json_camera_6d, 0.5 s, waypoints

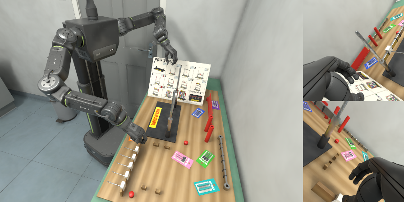R -64 186 727, 2 79 61, 97 14 -21, 30, tips 12 18 104, 20 61 105, 5 60 105, -8 34 56, -18 33 49. L 128 -259 1031, 1 81 59, -83 -32 46, 26, tips 12 -20 104, 20 -58 105, 5 -59 105, -9 -34 55, -18 -33 50. Base. Camera 706, 4 -80 -60
{"right": {"position": [-0.064, 0.186, 0.727], "rotation": [0.248, -0.593, 0.766, 0.969, 0.135, -0.209], "gripper": 0.030, "thumb": [0.012, 0.018, 0.104], "index": [0.020, 0.061, 0.105], "middle": [0.005, 0.060, 0.105], "ring": [-0.008, 0.034, 0.056], "little": [-0.018, 0.033, 0.049]}, "left": {"position": [0.128, -0.259, 1.031], "rotation": [-0.557, 0.499, -0.664, -0.831, -0.321, 0.455], "gripper": 0.026, "thumb": [0.012, -0.020, 0.104], "index": [0.020, -0.058, 0.105], "middle": [0.005, -0.059, 0.105], "ring": [-0.009, -0.034, 0.055], "little": [-0.018, -0.033, 0.050]}, "base": [0.000, 0.000, 0.000]}

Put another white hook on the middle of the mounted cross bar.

{"right": {"position": [-0.074, 0.206, 0.727], "rotation": [0.260, -0.582, 0.771, 0.965, 0.170, -0.198], "gripper": 0.030, "thumb": [0.012, 0.018, 0.104], "index": [0.020, 0.061, 0.105], "middle": [0.005, 0.060, 0.105], "ring": [-0.008, 0.033, 0.055], "little": [-0.018, 0.033, 0.049]}, "left": {"position": [0.128, -0.259, 1.032], "rotation": [-0.557, 0.498, -0.665, -0.831, -0.321, 0.455], "gripper": 0.026, "thumb": [0.012, -0.020, 0.104], "index": [0.020, -0.058, 0.105], "middle": [0.005, -0.059, 0.105], "ring": [-0.009, -0.033, 0.055], "little": [-0.017, -0.033, 0.050]}, "base": [0.000, 0.000, 0.000]}
